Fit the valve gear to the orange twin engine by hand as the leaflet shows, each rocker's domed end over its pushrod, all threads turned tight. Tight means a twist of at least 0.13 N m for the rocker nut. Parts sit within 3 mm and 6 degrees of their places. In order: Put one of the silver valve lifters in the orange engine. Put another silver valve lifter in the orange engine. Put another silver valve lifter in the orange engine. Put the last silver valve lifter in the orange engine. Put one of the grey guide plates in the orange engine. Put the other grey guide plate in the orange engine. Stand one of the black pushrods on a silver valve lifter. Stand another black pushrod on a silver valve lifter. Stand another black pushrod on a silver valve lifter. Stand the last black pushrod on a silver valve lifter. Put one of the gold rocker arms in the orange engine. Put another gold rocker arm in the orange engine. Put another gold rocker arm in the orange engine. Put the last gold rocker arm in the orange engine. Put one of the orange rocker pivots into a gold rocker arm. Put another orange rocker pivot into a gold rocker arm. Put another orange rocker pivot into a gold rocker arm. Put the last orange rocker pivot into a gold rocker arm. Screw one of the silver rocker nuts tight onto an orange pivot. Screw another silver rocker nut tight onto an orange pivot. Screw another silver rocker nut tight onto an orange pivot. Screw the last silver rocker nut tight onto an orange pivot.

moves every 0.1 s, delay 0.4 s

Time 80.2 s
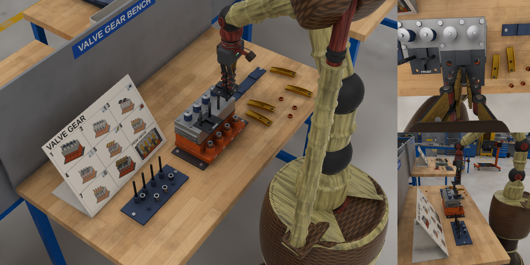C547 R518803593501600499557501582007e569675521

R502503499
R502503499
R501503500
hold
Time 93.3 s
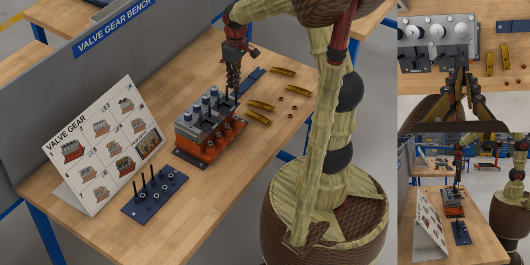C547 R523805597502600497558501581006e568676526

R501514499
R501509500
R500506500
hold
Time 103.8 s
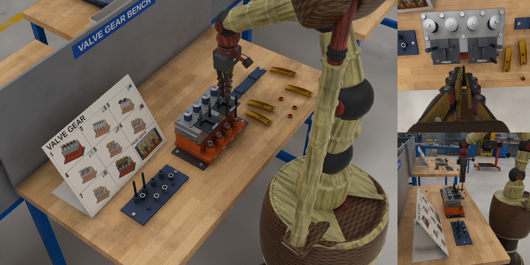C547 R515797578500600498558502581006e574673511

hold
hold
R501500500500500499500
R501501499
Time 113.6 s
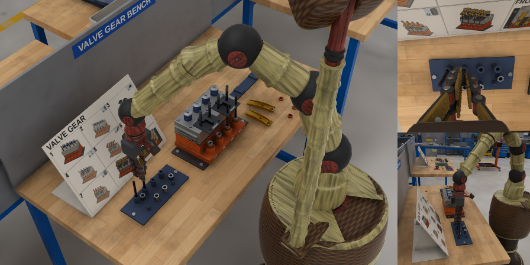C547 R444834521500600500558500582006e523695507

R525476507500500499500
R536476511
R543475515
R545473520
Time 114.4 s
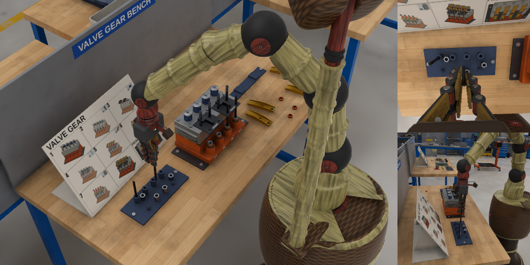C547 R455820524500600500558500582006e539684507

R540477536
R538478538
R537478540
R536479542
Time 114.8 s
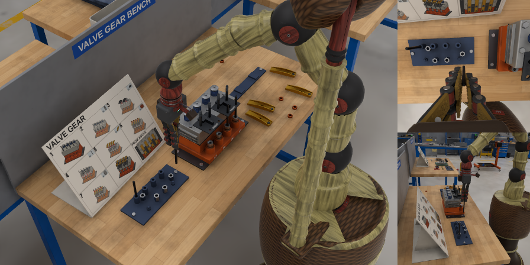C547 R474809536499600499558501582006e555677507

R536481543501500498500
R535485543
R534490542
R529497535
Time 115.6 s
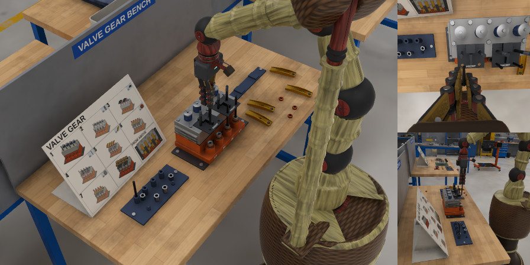C547 R500795566500600499558501582006e571673509

R501500500500500500500
hold
hold
R502499500
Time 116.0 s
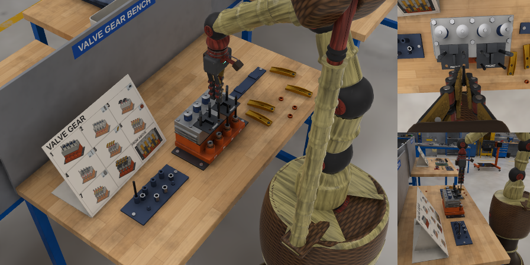C547 R508798575501600499558500582006e571674512

hold
hold
hold
R502499500
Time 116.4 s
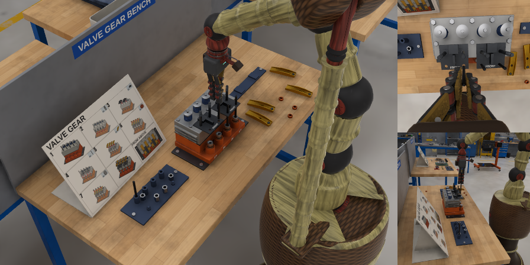C547 R507798575501600499558500582006e570674512

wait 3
R501499500
R501501500
R501503500
R501504500
R501504500
R501504500
R501504500
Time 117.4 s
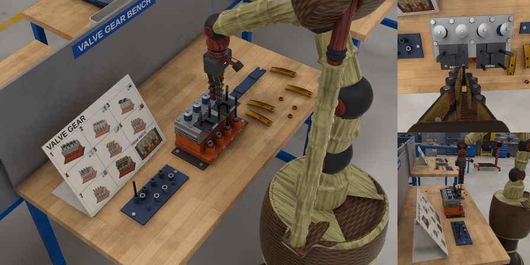C547 R508799575501600499558500582006e570674512

R501504499
hold
R502500500
hold
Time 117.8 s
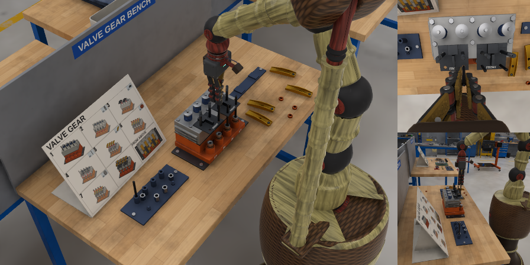C547 R507801575501600499558500582006e569674513

R502499500
hold
R501500500
R501504500
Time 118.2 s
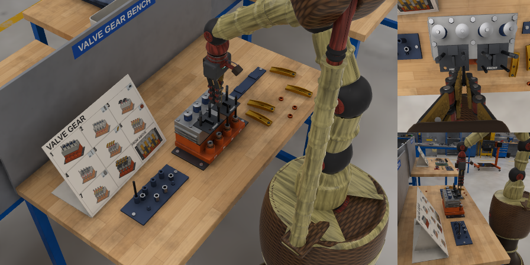C547 R507802575501600499558500582006e569674514

R501509500
R502515499
R502518499
R502520499
R501520500
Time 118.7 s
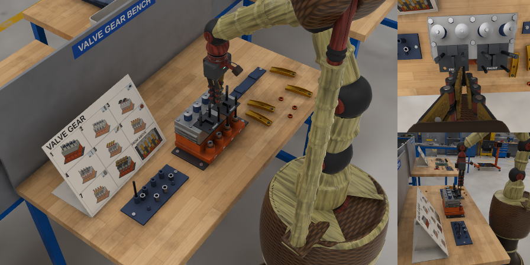C547 R507803575501600499558500582006e569675514

R501518500
R501514500
R502509499
R502506499
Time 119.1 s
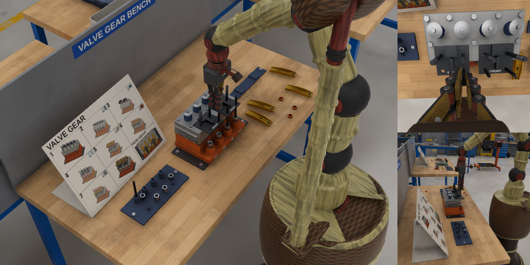C547 R508811575501600499558500582006e566676517

hold
R501500500
hold
hold
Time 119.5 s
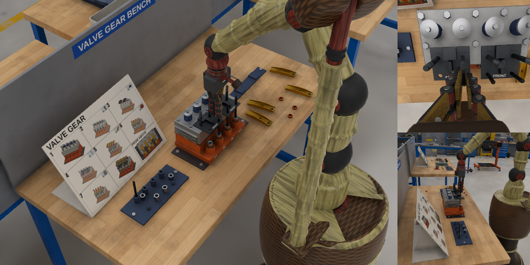C547 R508817575501600499558500582006e563678520

R501499500500500500513
hold
hold
hold
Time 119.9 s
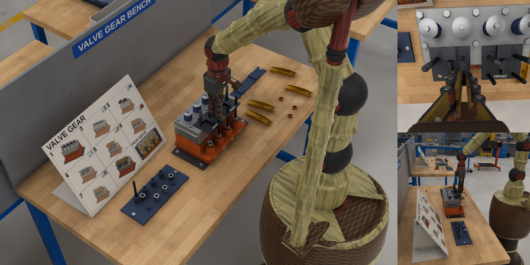C547 R508818575501600499558500582006e563679520

hold
hold
hold
hold
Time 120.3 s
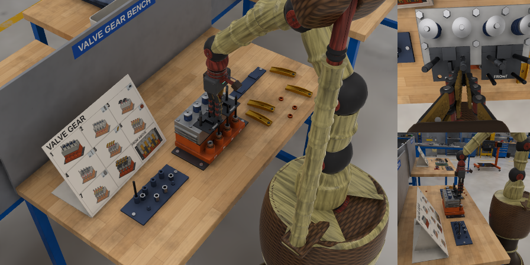C547 R508818575501600499558500582007e562679520

R502497500
R502495500
R501491500
R501486500
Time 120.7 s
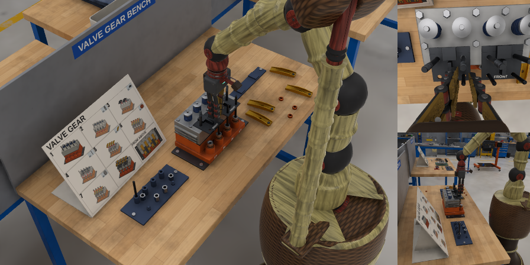C547 R508818575501600499558500582020e562679520

R504483497
R511484491
R509488481
R498492470
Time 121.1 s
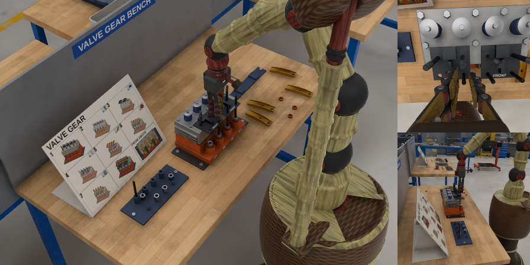C547 R508816575501600499558500582020e563678520

R482497463e497496490
R468501461500500500500e489499494
R459504462e482502498
R456505462e477505499
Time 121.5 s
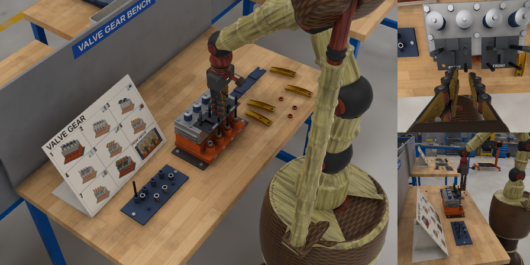C547 R510811570501600499558500582020e568676515

R455505463499500501500e474506500
R454505465e471507500
R453506466e469509500
R452506467e467511499
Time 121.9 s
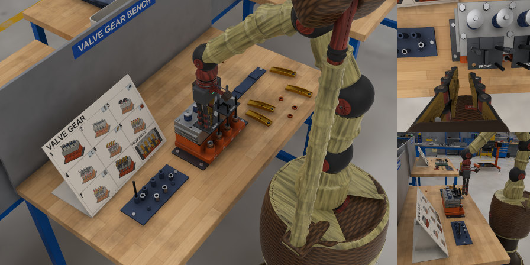C547 R497812555502600500558499582020e565675511

R452506467e466512498
R453506468e465513497
R453507467499500502500e464514495
R453508467e463516494
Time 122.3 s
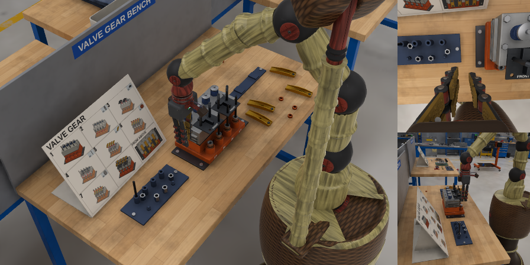C547 R479815540502600500558499582020e555678510

R453508468e462518493
R454509470e463520493
R460510473e466520493
R469510478e471518494
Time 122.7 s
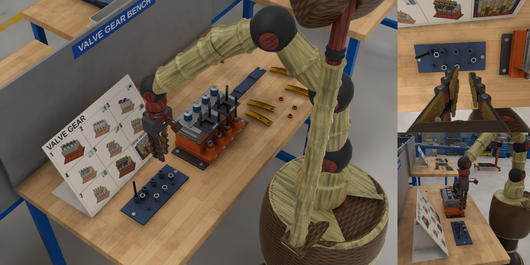C547 R460818527501600500558499581020e541682507

R480508486e479513496
R490505493e487509499
R497502498e493506500
Re495504500
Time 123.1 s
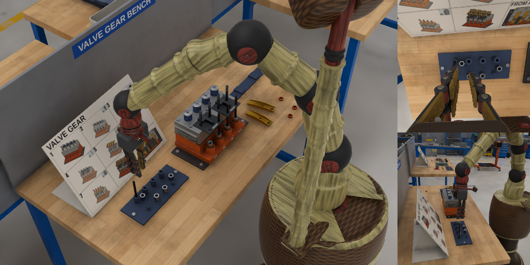C547 R442823515501600500558499581020e528689504

hold
hold
hold
R501505500
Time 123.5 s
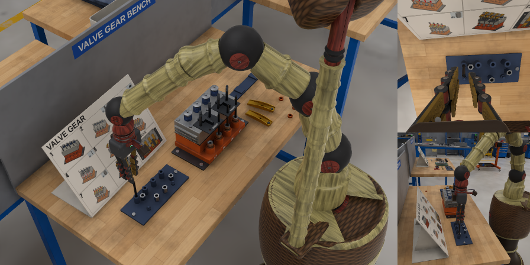C547 R438825512501600500558500581020e523692503

R501511500
R502516500
R501515500
R502515500
R502512500
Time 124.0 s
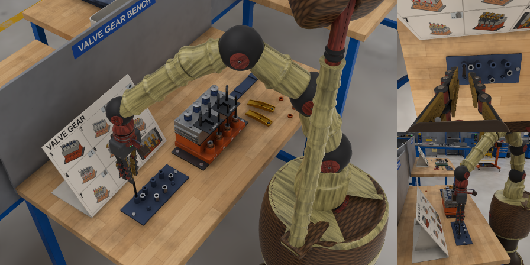C547 R438826512500600500558500581020e523693503

R502506500
hold
R501498500
hold
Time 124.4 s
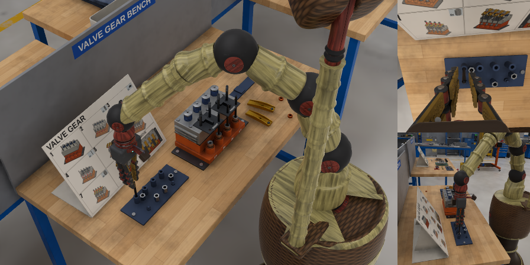C547 R438833512500600500558500581020e519696503

hold
hold
hold
R501497500
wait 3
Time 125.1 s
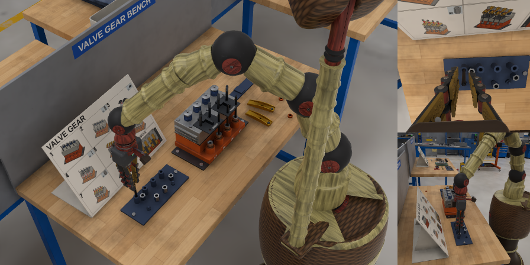C547 R438835512500600500558500581020e519697503

R501498500500500500480
hold
hold
hold
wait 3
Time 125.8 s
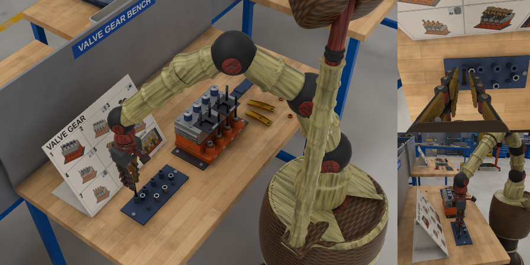C547 R438834512500600500558500581020e518697503

hold
hold
R501497500
R501494500
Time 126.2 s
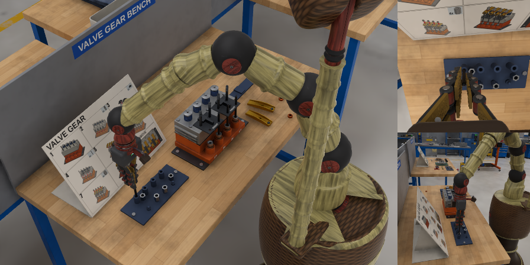C547 R438834512500600500558500581007e518697503

R501487500
R502481501
R505475502
R509473505
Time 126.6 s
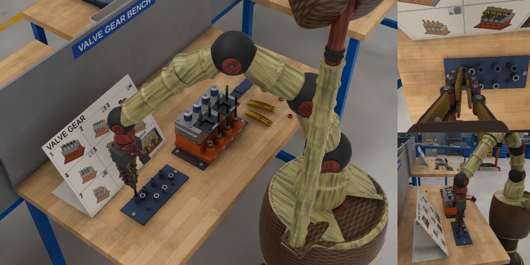C547 R438834512500600500558500581006e518697503

R518473513
R528475522
R536477529
R540477532
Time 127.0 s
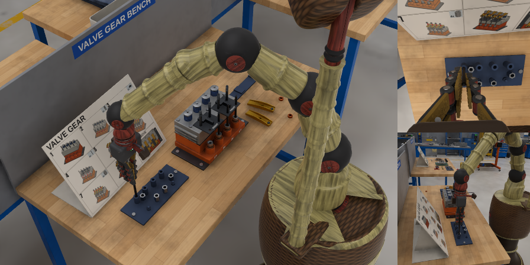C547 R438828512500600500558500582006e522694503

R543478534
R543478534
R544479534
R544479534
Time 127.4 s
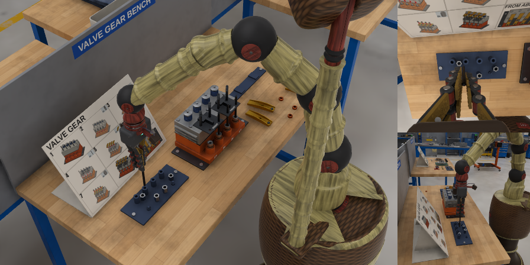C547 R445820518500600499558501581006e532687506

R544480535
R544480535
R544481535
R544481535
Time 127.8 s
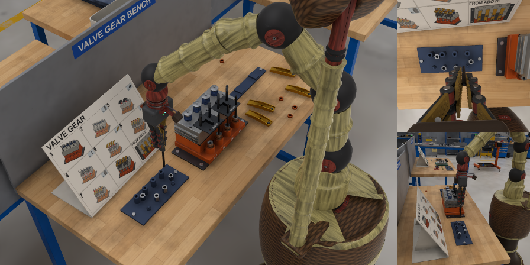C547 R464810534499600499558501581006e547680508

R543483534
R540485533
R534490527
R526494521
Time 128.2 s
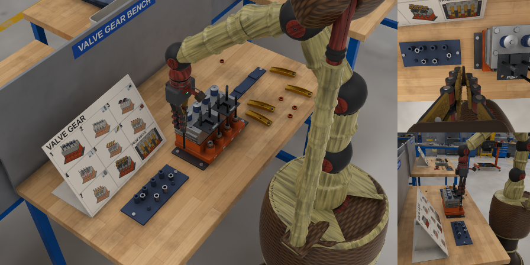C547 R480803548499600499558502581006e560675509

R516498512
R508500506
hold
hold
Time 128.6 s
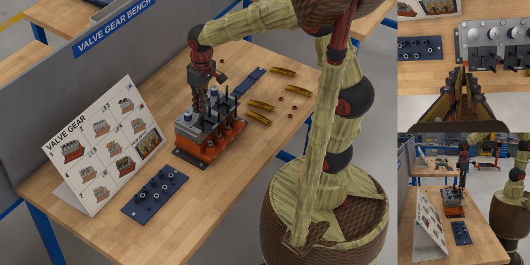C547 R494798560499600499558502581006e569673509

hold
hold
R502500500
R502501500500500499500
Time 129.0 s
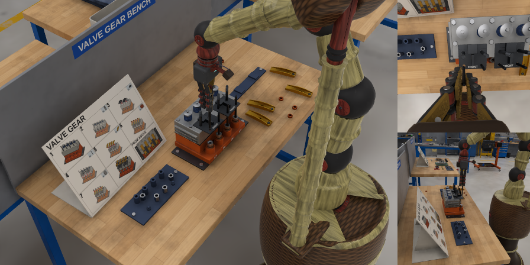C547 R500797564500600499558501582006e570673509

R502503500
R501503500501499499500
R501504500
R502503499
R502503499
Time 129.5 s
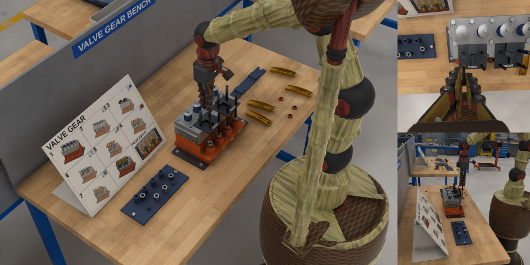C547 R500798564500600499558500581006e570673509

R502503500
R501504500
R501503500
R501502500
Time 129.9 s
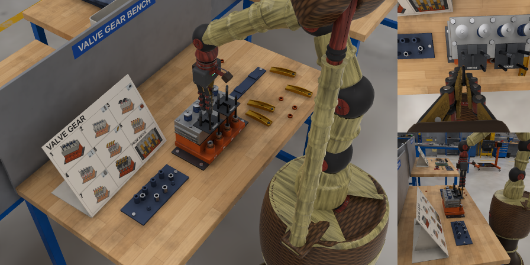C547 R500800564502600500557499582006e569673510

R502500500
hold
hold
hold
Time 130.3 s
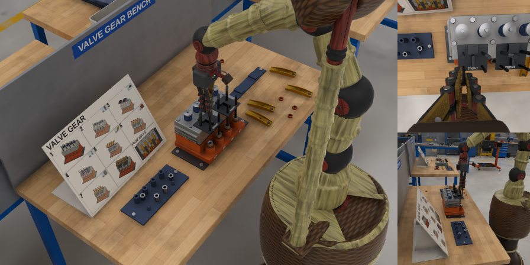C547 R500802564502600500557499582006e568674511

R501503500
R501509500
R502516500
R502519500
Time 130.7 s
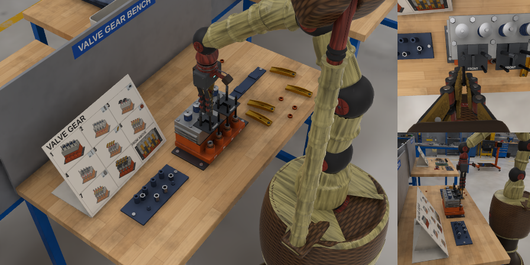C547 R500802564502600500557499582006e568674511

R502520500
R501520500
R502517500
R502514500
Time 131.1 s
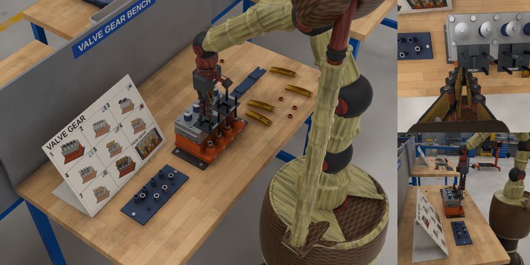C547 R500806564502600500557499582006e566675512

R502509500
R501506499
hold
hold
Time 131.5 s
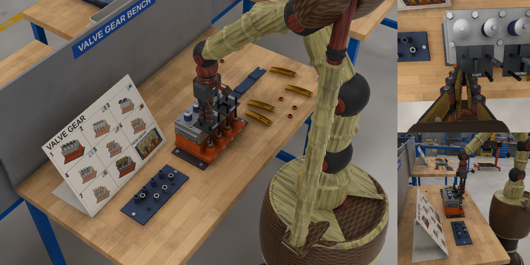C547 R500815564502600500557499582006e562677515

R502500500
hold
hold
R501499500
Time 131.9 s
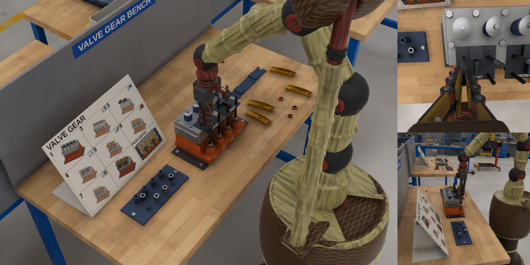C547 R500818564502600500557499582006e561678516

hold
hold
hold
hold
hold
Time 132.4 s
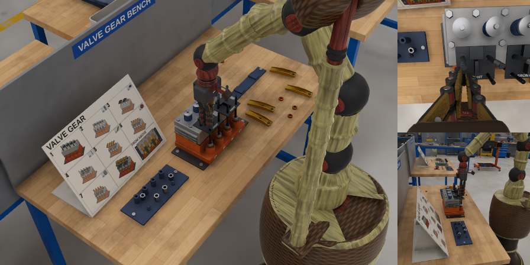C547 R500818564502600500557499582006e561678516

hold
hold
R501498500500500500532
hold
hold
R502499500
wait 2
R501498500
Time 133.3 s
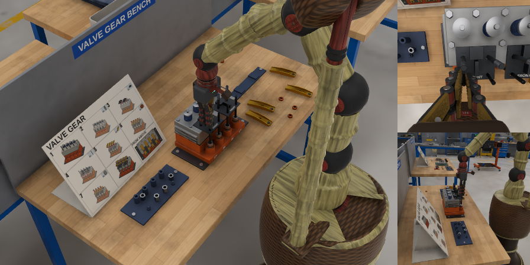C547 R500818564502600500557499582007e560678516

hold
hold
R502497500
R502495500
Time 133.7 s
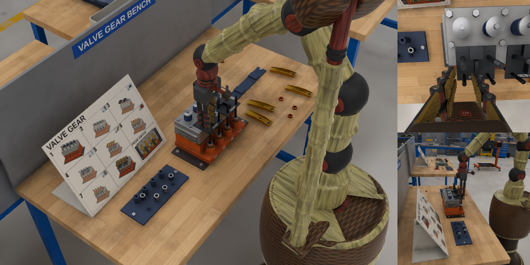C547 R500818564502600500557499582035e560678516

R502490500
R504485500
R511483502
R521484505
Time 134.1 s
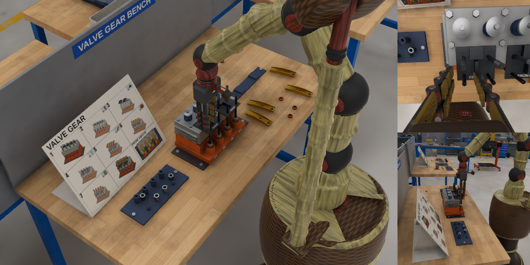C547 R500818564502600500557499582039e561678516

R533486510
R542489515500501500500
R547496520
R548504525500502500500
